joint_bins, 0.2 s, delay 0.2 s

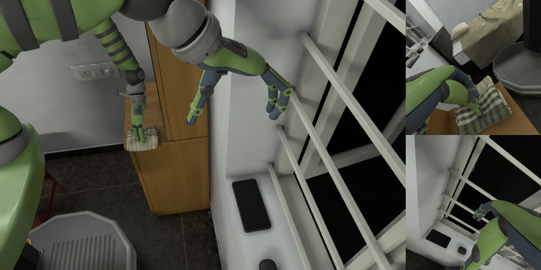R joints -27 23 -8 78 -32 52 28, 695 -132 1280, 0 0 -100, 100 0 0, 118, tips 15 -28 141, 23 110 144, 6 110 144. L joints 43 50 8 110 13 31 -139, 446 364 715, 0 0 -100, 1 100 0, 26, tips 15 -20 147, 24 -60 144, 6 -61 144. Torso joints 507. Camera 606 -461 1620, 8 65 -76, 99 -15 -3

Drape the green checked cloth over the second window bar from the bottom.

128 128 128 128 128 128 128 255 128 128 128 128 128 128 128 128 128 128 128 128 128 128 128 128 5 128 127 128 128 130 128 128 130 128 128
